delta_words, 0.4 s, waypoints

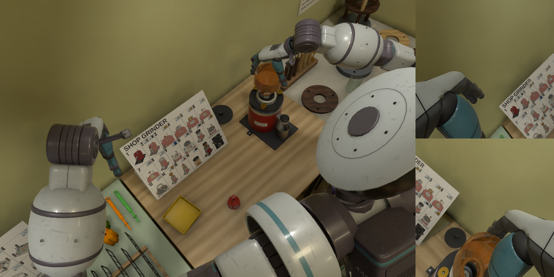R 169 884 837, 3 100 -2, -79 3 61, 118, tips 22 -14 152, 30 126 154, 6 124 154. L -342 698 411, 0 100 0, 45 0 -89, 119, tips 21 14 152, 30 -130 154, 6 -130 154. Base. Camera 1208, -7 85 53, 100 9 0

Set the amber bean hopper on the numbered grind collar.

R left 2 down 7 tipnear 3 tipright 3 close 15t499527506i499490502m501485501 L left 1 B500500500
